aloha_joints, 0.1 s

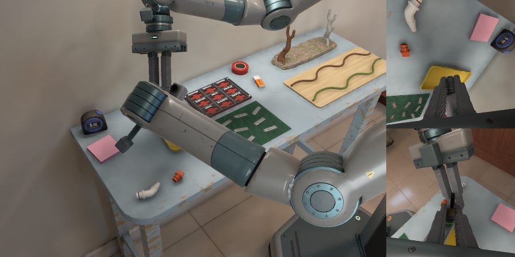R joints 43 11 -26 74 -118 95 -41, 679 -33 995, -5 61 -79, 94 -24 -25, 16. L joints 40 10 -32 72 -123 81 -86, 688 2 931, 6 -59 -81, 90 -32 30, 16. Torso joints 896. Camera 561 657 1573, 4 -72 -70, -100 -6 1
[0.694, 0.169, -0.567, 1.251, -2.139, 1.422, -1.509, 0.12, 0.748, 0.186, -0.460, 1.290, -2.054, 1.650, -0.713, 0.13, 0.896]

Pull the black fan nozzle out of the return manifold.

[0.696, 0.169, -0.572, 1.252, -2.140, 1.428, -1.512, 0.00, 0.853, 0.146, -0.468, 1.037, -1.936, 1.736, -0.932, 0.00, 0.895]
